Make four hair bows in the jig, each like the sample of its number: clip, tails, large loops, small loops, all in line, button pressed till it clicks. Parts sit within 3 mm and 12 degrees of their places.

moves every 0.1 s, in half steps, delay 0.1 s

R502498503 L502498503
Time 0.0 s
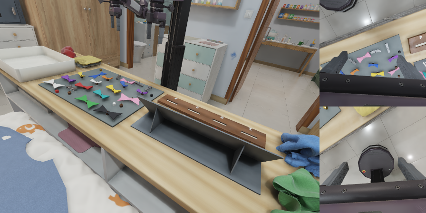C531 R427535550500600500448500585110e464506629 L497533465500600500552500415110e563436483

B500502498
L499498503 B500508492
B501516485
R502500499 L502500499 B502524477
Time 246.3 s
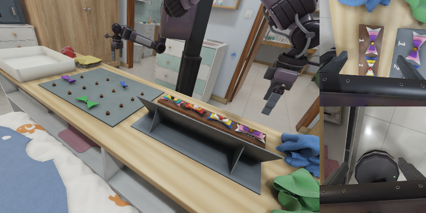C531 R426590560500600500523500597110e507563589 L596556360500600500444500417110e566455428

done
